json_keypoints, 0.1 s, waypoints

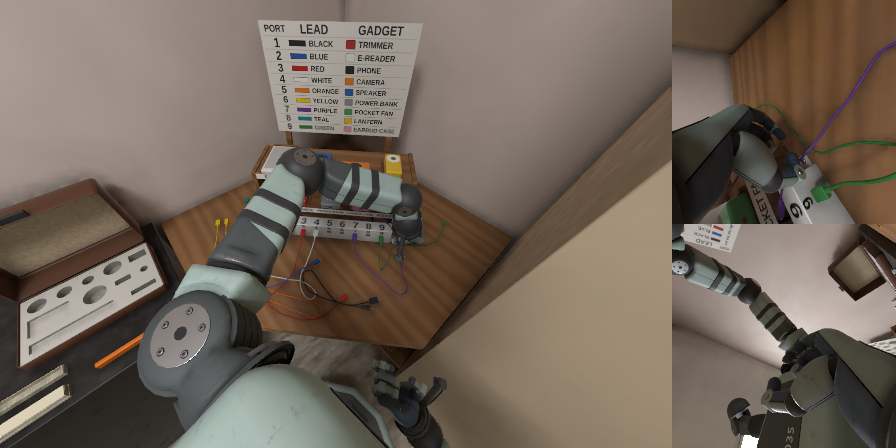R 230 7 1011, 13 1 99, -20 98 1, 14, tips 15 21 91, 14 58 92, 6 36 62, -9 34 55. L 575 171 867, 9 47 -88, -72 64 27, 11, tips 15 -22 90, 14 -56 92, 6 -36 62, -9 -34 55. Base. Head 40 49. Camera 113 50 1463, 50 42 -76, 64 -77 0
{"right": {"points": [214.8, 5.7, 892.2, 233.2, -9.6, 1011.0, 226.6, 23.4, 1011.5], "thumb": [14.9, 20.9, 91.0], "index": [14.3, 57.9, 91.7], "middle": [5.6, 36.4, 62.2], "ring": [-8.7, 34.0, 54.9]}, "left": {"points": [564.8, 114.5, 972.3, 563.9, 181.0, 871.2, 586.6, 161.0, 862.7], "thumb": [14.5, -22.4, 90.1], "index": [14.3, -56.4, 91.5], "middle": [5.7, -36.3, 61.9], "ring": [-8.6, -34.0, 55.4]}, "base": [0.0, 0.0, 0.000], "head": [0.699, 0.862]}

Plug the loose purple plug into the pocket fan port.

{"right": {"points": [215.3, 5.7, 892.0, 233.5, -10.2, 1010.8, 226.7, 23.7, 1011.4], "thumb": [15.4, 20.2, 91.0], "index": [14.1, 57.3, 91.7], "middle": [5.6, 36.9, 61.8], "ring": [-8.7, 34.0, 54.4]}, "left": {"points": [563.9, 118.2, 966.9, 562.6, 184.0, 865.4, 584.8, 164.2, 856.9], "thumb": [14.6, -22.1, 90.1], "index": [14.0, -55.9, 91.5], "middle": [4.8, -36.2, 61.1], "ring": [-8.6, -33.4, 54.6]}, "base": [1.0, 0.4, 0.000], "head": [0.697, 0.862]}
